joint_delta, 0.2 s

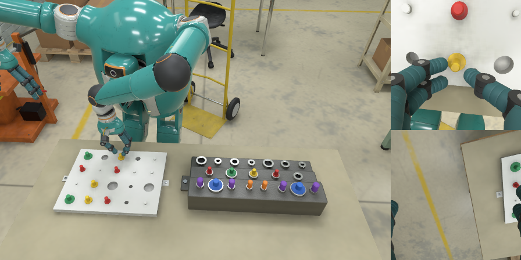R joints 95 94 -61 127 113 -95 -32, 340 -285 276, 0 0 -100, 0 100 0, 126, tips 0 -75 146, 12 74 147, -12 74 147. L joints 109 31 -103 117 -94 67 27, 328 23 53, 5 10 -99, 17 -98 -9, 17, tips 0 17 145, 12 -17 147, -12 -16 147. Torso joints 469. Base. Camera 960 456 830, -71 -17 -69, -23 97 0

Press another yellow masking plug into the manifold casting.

Ri500500500m500500500 L489493492495484494506491t500497501i500504500m500504500 B500500500
